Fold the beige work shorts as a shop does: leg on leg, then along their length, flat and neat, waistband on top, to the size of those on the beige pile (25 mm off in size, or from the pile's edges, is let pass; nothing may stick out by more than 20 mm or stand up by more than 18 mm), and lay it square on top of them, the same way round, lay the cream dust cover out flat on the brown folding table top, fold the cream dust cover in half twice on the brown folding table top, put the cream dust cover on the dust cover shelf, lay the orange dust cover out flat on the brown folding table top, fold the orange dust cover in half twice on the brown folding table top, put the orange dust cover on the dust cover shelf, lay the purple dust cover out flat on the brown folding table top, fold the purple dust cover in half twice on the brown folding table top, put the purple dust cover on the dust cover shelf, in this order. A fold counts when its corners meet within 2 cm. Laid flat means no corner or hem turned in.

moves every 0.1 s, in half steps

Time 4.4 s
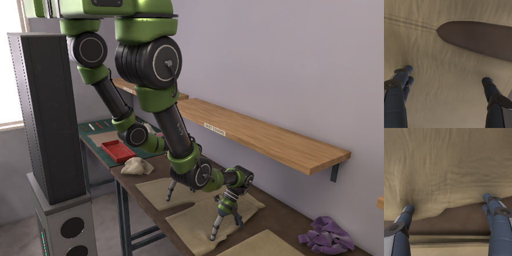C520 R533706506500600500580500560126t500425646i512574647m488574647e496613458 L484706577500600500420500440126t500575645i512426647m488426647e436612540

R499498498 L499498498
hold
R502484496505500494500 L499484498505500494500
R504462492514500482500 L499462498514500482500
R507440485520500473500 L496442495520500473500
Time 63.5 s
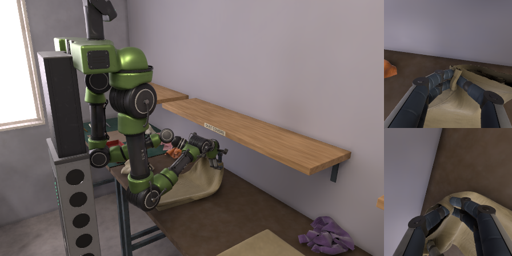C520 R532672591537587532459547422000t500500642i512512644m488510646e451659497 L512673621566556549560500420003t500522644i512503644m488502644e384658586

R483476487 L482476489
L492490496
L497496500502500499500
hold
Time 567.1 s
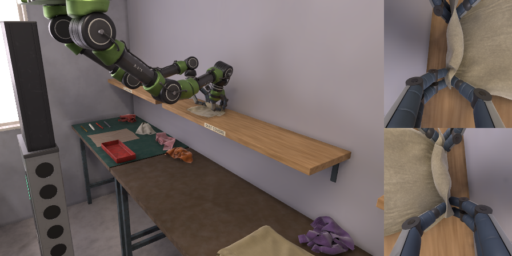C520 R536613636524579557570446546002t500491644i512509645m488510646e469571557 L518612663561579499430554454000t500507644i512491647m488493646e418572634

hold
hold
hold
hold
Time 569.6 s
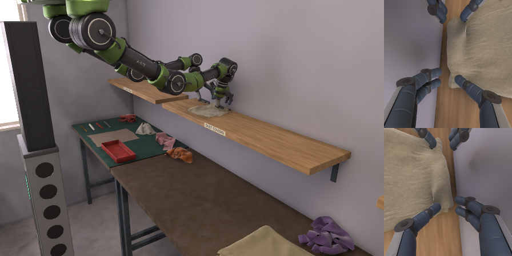C520 R543608641525578558569443546026t500478645i512521647m488521647e474563560 L525608668564577501431557455024t500521645i512480646m488480647e424563637

R501470502506500491500 L502470499506500491500
R491464494507500490500 L493466493507500490500
R481458487509500486500 L482460489508500487500
R472456481509500486500 L473454483509500486500
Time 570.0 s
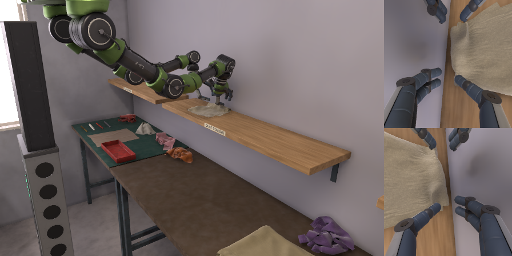C520 R542603640530573561565438543026t500478645i512521647m488521647e472567559 L524602667568573504435563457024t500521645i512480646m488480647e421567635

R469454481511500485500 L469454481509500486500
R475464483 L475464483507500490500
L485480489
L492492496502500496500
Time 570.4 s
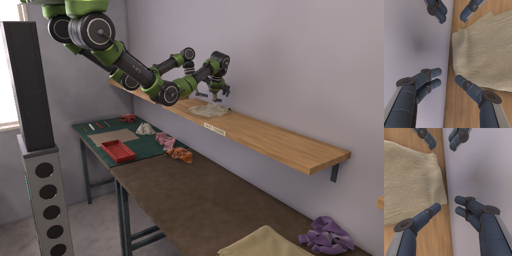C520 R538597638534569564562432541026t500478645i512521647m488521647e468573556 L521597665572569506438568460024t500521645i512480646m488480647e417573633

hold
hold
hold
R498498487504490492500t500504500i500496500m500496500
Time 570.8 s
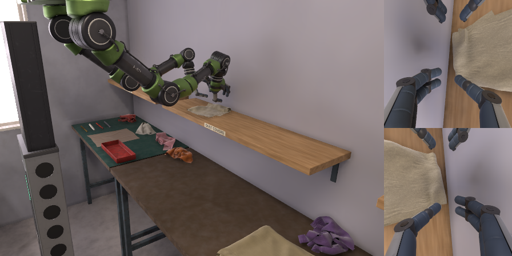C520 R539598638534569564561432541026t500478646i512521647m488521647e468573556 L521597665572569507439568460024t500521645i512480646m488480647e417574632

R500500476508478487500t500505500i500495500m500495500
R505500466511468482500t500505500i500495500m500495500 L498496497
R507500463511464482500t500501500i500499500m500499500
R509500461513464481500t500505498i500497499m500496499
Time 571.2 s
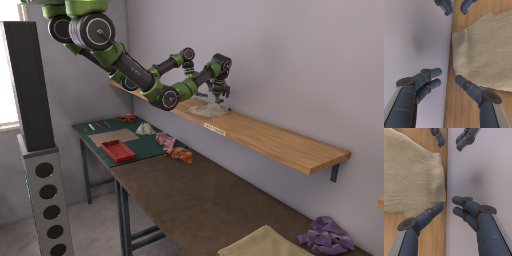C520 R539598634529563572548425546017t500483645i512516647m488516647e467577551 L521597665572569507439568460024t500521645i512480646m488480647e417574632

R507500463513464481500t500502500i500498500m500498500
R506500464512464479500t500505499i500496499m500496499
R506500464512462479500t500509497i500493498m500493498
R506498464512462479500t500501500i500499500m500499500
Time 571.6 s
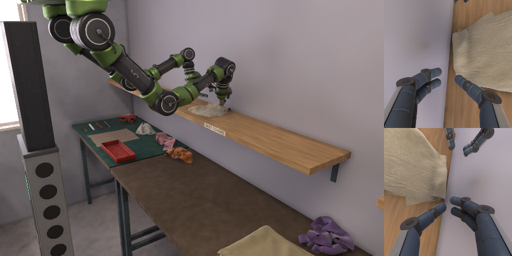C520 R541598628520555581530418548004t500490643i512511645m488511645e467580546 L521597665572569507439568460024t500521645i512480646m488480647e417574632

R506500464513462481500t500497501m500502501
R504504468515466479500
R501510474517468475500t500497501i500502501
R501514477518470474500
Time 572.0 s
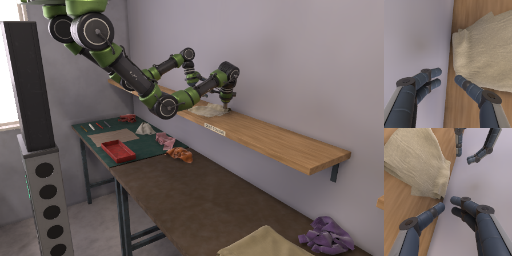C520 R541599624509546588511412545011t500486645i512513646m488513646e467583541 L521597665572569507439568460024t500521645i512480646m488480647e417574632

R499516481518470474500
R500516480520470473500
R499518481520472473500
R500518480520472473500
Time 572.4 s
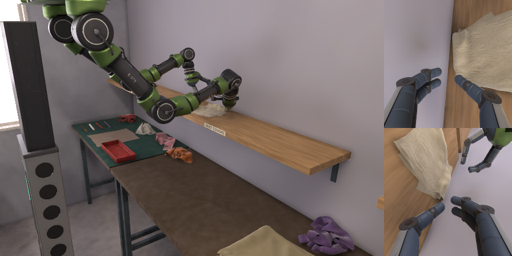C520 R542601621500536593491407536012t500485645i512514647m488514647e465586537 L521597665572569507439568460024t500521645i512480646m488480647e417574632

R501518482518472474500
R500518483518472474500
R500516483518472474500
R500516483520470473500
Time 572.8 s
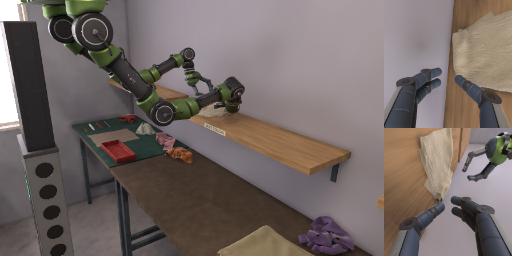C520 R542604619490527596474406524012t500485645i512514647m488514647e465587533 L521597665572569507439568460024t500521645i512480646m488480647e417574632

R500516483520470473500
R501518482521470475500
R500516483520474476500
R501512487514482482500
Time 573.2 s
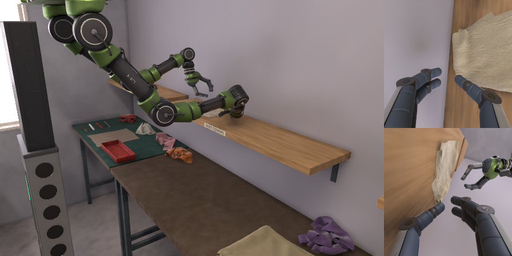C520 R542607616478519596458409508012t500485645i512514647m488514647e467587531 L521597665572569507439568460024t500521645i512480646m488480647e417574632

R499506491507490490500
R498500497
hold
hold
hold
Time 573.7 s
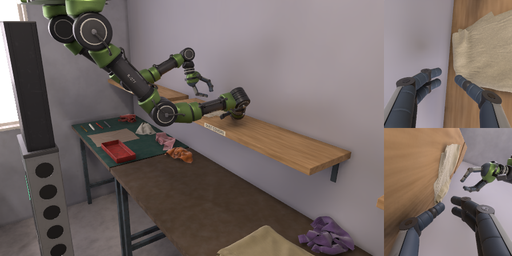C520 R542607616475518595456411505012t500485645i512514647m488514647e467586531 L521597665572569507439568460024t500521645i512480646m488480647e417574632

hold
hold
R496498501
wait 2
R485500496502488499500
R475500493503476498500
R469502491505466496500
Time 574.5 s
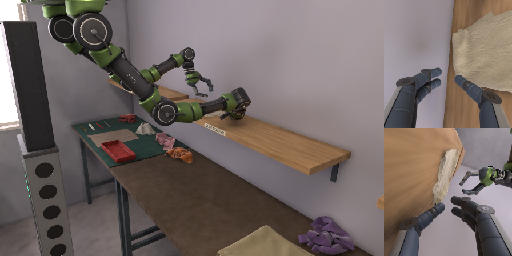C520 R540607615469517594455411501012t500485645i512514647m488514647e468586531 L521597665572569507439568460024t500521645i512480646m488480647e417574632

R466502490505462496500
R465502489505460496500
R465502489505460496500
R465502489505460496500
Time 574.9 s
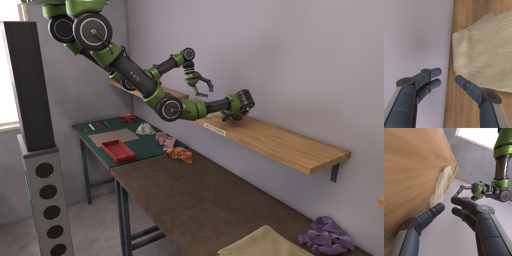C520 R534608614450515585454412489012t500485645i512514647m488514647e472582532 L521597665572569507439568460024t500521645i512480646m488480647e417574632

R466502490506462498500
R474500492
R482498496502484499500
hold
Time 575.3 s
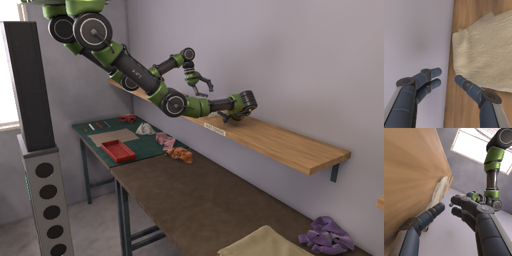C520 R531609612439514578456412481012t500485645i512514647m488514647e476578534 L521597665572569507439568460024t500521645i512480646m488480647e417574632

hold
Rt500499501
hold
R497498500498502501500 L496498498t500505500i500496500m500495500
R500496500492510506500 L496500495t500513500i500487500m500487500
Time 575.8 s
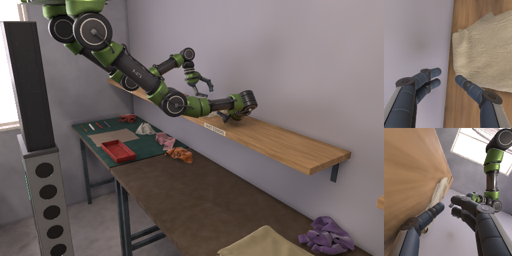C520 R531609612438514577456412481013t500484646i512514647m488514647e476578534 L521597665572569507439568460029t500524645i512478646m488478647e417574632

R502492499487520512500 L494502492497500500500
R502490499480528517500t500500499 L493502487
R503490500477532519500 L492502486496500498500t500503500
R503488500476534518500 L491502484496500498500i500499500
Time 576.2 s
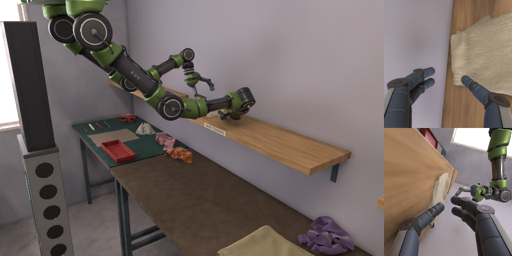C520 R532608612449518584462407497012t500485645i512514647m488514647e473581533 L520598663573569506439568459050t500534645i512467647m488467647e416575632

R503488500474534519500 L491502484494500499500
R504488502474534519500 L491504484494500499500
R504488502475534520500 L494504485
R504488502475534520500 L494504485496500498500
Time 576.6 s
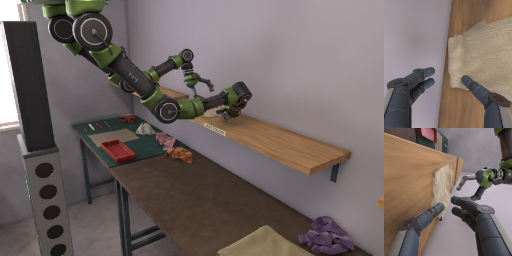C520 R533606613463525589473405516012t500484645i512514647m488514647e470584532 L519599661573568504439567457050t500534645i512467647m488467647e415576631

R504488502477534519500 L494502485496500498500
R504488502476532518500 L491502484496500498500
R504488502474532519500 L491502484496500498500
R504488502474532519500 L491502484496500498500
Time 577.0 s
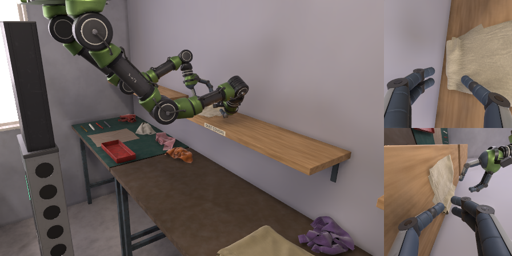C520 R535605613476534591488406532012t500484645i512514647m488514647e468585533 L519599658573568502440567456050t500534645i512467647m488467647e414578630

R504488502475534520500 L493502483496500498500
R504488502475534520500 L494502485494500499500
R506488501475534520500 L494502485494500499500
R506488501474534519500 L494502485
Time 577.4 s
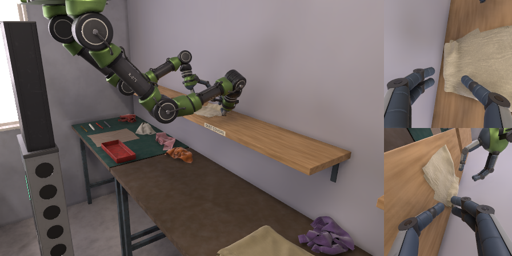C520 R536604613488544589505411545012t500484645i512514647m488514647e467585535 L518600656574567501440566454050t500534645i512467647m488467647e413579629

R504488502476532518500 L492502486496500498500
R502490503482522513500 L493502487
hold
hold
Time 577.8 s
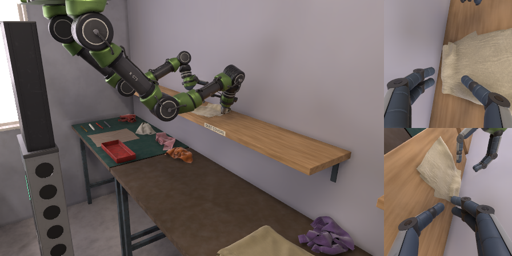C520 R537603614495552585517416552012t500484645i512514647m488514647e468583537 L518600654574567500441566453050t500534645i512467647m488467647e412580629

hold
hold
hold
R498502504499512506500t500491500i500509500m500509500 L497500492497500500500
R499504508499522513500t500486500i500514500m500514500 L495502484494500499500
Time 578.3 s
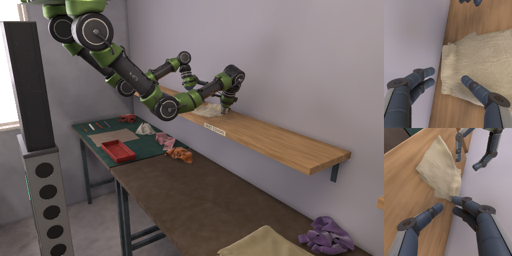C520 R537603614497552585520417552021t500480645i512518647m488518647e468583537 L518600654574567499441565452050t500534645i512467647m488467647e412580628

R499506513499532518500m500513500 L497506475492500499500
R499508513500536520500 L497506472492500499500
R499508516501536522500 L496506471489502498500
R499508516501536522500 L496508471489502498500
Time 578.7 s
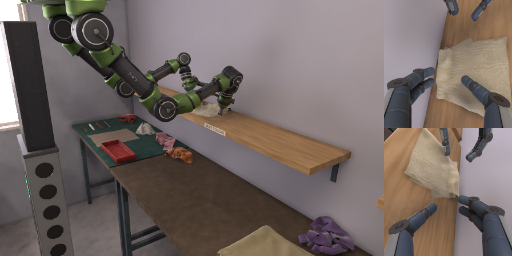C520 R538604616507553585538420546040t500471645i512527647m488528647e467584538 L517602649575566496441563449050t500534645i512467647m488467647e411581627

R501508514499536523500 L496508471489500498500
R501508514499536523500 L497508472492500499500
R501508514499536523500 L497508472492500499500
R501508514499536523500 L497508472492500499500
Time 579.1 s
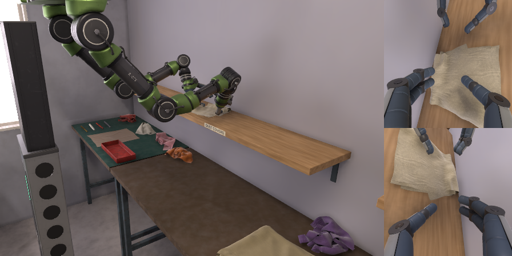C520 R539606619517554582556426537041t500471645i512528647m488528647e466585538 L517603645575566493442561446050t500534645i512467647m488467647e410583626

R501508514498538521500 L496508471489500498500
R500508517500538520500 L496506471489500498500
R500508517500536520500 L496508471489502498500
R502506516501536522500 L496508471490502497500
